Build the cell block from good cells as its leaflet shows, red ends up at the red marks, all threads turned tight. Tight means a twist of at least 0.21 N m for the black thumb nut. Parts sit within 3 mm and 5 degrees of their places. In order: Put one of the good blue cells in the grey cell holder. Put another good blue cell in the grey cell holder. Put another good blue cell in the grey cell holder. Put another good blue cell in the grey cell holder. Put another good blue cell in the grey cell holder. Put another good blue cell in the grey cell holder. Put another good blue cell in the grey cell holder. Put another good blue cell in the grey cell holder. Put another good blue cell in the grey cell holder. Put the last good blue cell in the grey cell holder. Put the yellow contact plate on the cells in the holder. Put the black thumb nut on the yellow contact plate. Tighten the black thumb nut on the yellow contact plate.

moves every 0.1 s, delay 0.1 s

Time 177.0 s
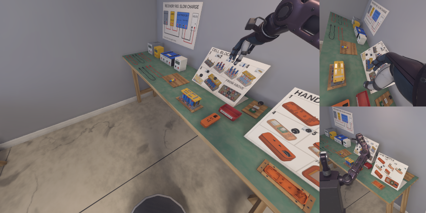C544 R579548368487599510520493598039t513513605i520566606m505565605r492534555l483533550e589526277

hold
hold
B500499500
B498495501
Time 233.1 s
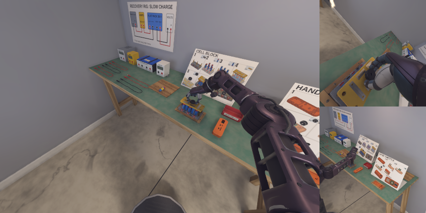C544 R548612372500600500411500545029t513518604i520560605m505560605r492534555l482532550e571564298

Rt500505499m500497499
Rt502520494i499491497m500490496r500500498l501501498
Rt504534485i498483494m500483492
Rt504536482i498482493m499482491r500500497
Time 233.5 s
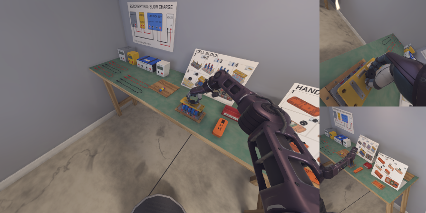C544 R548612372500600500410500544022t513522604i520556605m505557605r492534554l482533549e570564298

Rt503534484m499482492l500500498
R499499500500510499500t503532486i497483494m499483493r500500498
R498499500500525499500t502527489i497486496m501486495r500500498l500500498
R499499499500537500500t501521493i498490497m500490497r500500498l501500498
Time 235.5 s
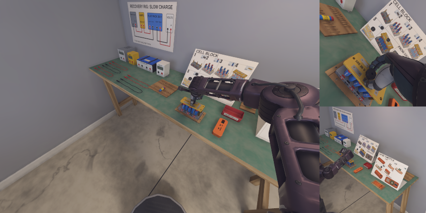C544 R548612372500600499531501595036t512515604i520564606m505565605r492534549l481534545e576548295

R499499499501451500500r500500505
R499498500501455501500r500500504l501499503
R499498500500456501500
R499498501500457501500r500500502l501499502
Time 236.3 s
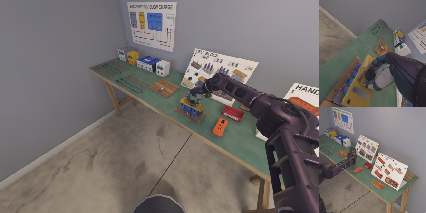C544 R548612372501600499419501558035t512516604i520563606m505563605r492534555l482533550e576563295

R498500498501482500500t500505500i500494500m500495500
R500499499501496499500t500502500i500498500m500499500
R500499499500506499500t501510498i499495499m500496499r500500499l500500499
R500499500500523499500t502520494i499491497m500492497r500500497l500500498
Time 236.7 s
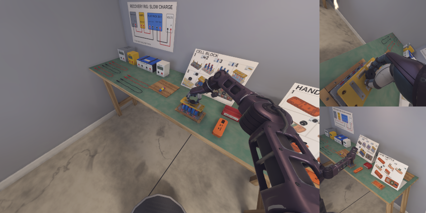C544 R548612372500600500411500546026t512519605i520558606m505559605r492534555l482533550e571564298

R499499500500539499500t502521493i498490497m500491496l501500498
R499499499501545500500l501501498
R498499499501545501500t502522493i498487497m500490497r500500498l501501498
R498499499501544501500t502521494r500500498e505473497
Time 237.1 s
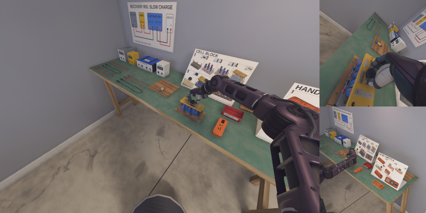C544 R548613372501600500452501588022t513522604i520557605m505557605r492534552l482534547e583558291

R498499499500543501500t502520494i499488497r500500498l500500498
R498499499500544501500t502516495i499491497m500493497r500500498l500500498e491488506
R498499499500548501500t502510497i499494498m500495498r500500498
R499499499500554500500t502507499i498496499m500496499r500500498l500500498
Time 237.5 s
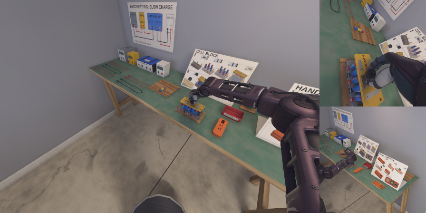C544 R548613372500600500511500599023t511522604i521557605m506558605r492534550l482534545e581552292

R499499499500557500500i498495499r500501498l500501499e464494520
R498500499500556499500t502508498r500501499e455492521
R498500498500542499500t501504499i500498499m500498499e460492517
R498499498500523499500t500500499i501501500m500501500r500499501l500499501
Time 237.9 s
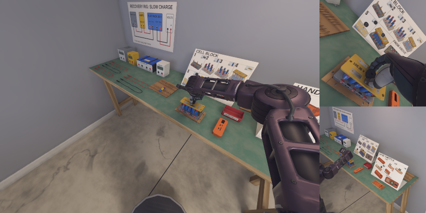C544 R549612372500600500573499569024t512521604i520558605m506558605r492534548l482535544e566549299

R499499499499493500500t500497500i501503500m500503500e503494497
R500499499499465500500t500495500i500504500m500504500
R500499498499448500500t501493500i499506500m500506500r500500503l500500501
R499499498500445500500t501495500i499504500m500503500e537501481
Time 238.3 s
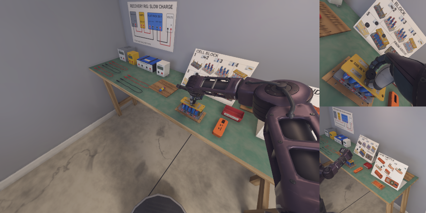C544 R549612372501600499545500589033t512517604i521562605m506563605r492533550l482534545e573547296

R499499499500447501500t501498500l500499504
R499499500500452501500r500500502
R499500500501456501500
R499499500501457500500r500500502
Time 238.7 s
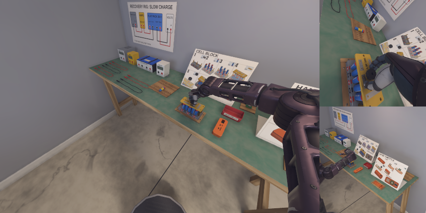C544 R548612372501600499479501598037t513514604i520564605m506564605r492533553l482533548e582551291

R500499500501457500500l501500501
R500499500500457500500r500500502l501500501
R500500500500455500500
R499500499500456500500t500505500i500495500m500495500l500500501
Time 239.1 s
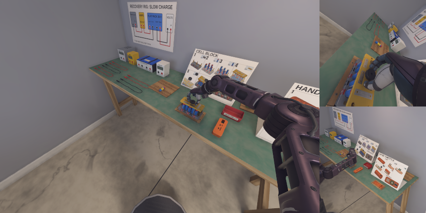C544 R548612372501600500433501575037t513515604i520564605m506564605r492533555l482533549e582559292

R498500499500469500500
R497500499500483500500i500495500m500495500
R499499498t500504500i500496500m500496500
Rt500504499i499497499m500498499
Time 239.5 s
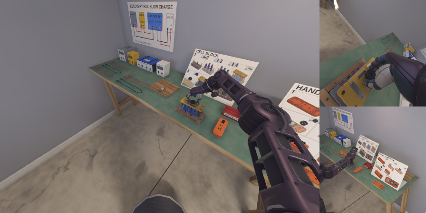C544 R548612372500600500410500544027t513518604i520558605m506558605r492533555l482533550e570564298

Rt501519495i499491498m499492497r500501498l500501498
Rt503529489i498486496m499486494r500500497l501500498
Rt503528489i498486495m499485494l501500498
R499499500500510499500t502524492i498487496m500487495r500500498l501500498
R499499500500526499500t502522493i499488497m500488496r500500498l500500498
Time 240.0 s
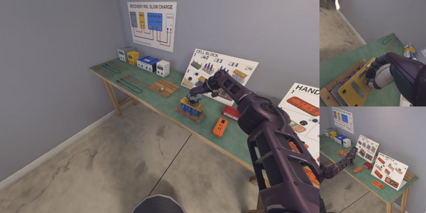C544 R548612372500600499411501545022t513522604i520556605m505557605r492533553l483533548e572564297

R500499500501538500500t501519494i499491498m500490497r500500498l500500498
R500499499501542500500t501517495i499493498m500492497r500500498l500500498e529481483
R499499499501544501500t501513497i499494499m500493498r500500498
R499499499501544501500t500510497i499495498m499494498r500500498l500500498
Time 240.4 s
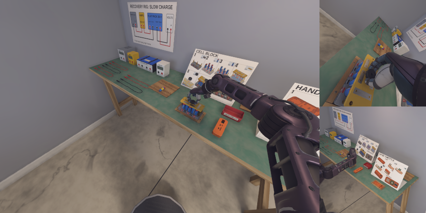C544 R548612372501600499438501578022t513521604i520556605m506557605r492533550l483533546e582560292

R499500499500544501500t501508498i499496499m499495498r499501498l500501498
R499500499500545500500t501506499i499497499m500496499
R499499499500548500500t501509498i499495499m500494498
R499499499500550500500t502516496i499492498m500490497r500502500l500501500
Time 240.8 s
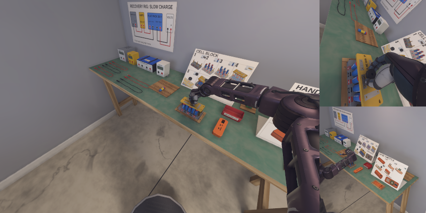C544 R548612372500600499502501600024t512521604i520557605m506558605r492534548l482534543e580550293

R499500499500551500500t502520494i498490497m499488496
R499500499500551500500r500501499e465502518
R499500498500551499500t502518494r500501499e455496519
R499500498500541499500t501509498i500495499m500495498e459495515
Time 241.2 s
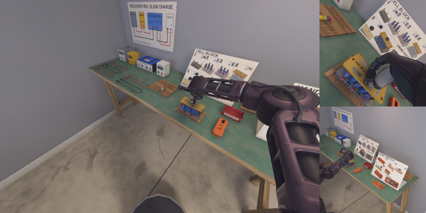C544 R549612372500600500566500575022t512522604i520556605m505557605r492536548l482535543e566549299

R498499498500524499500t500499500i501500500m501500500r500500501
R499499498500498500500t500498500i500502500m501503500r500499501
R499500499500473500500t500496500i500504500m500504500
R499499499500456500500t500494500i499506500m500505500r500500501l500499502e535490485
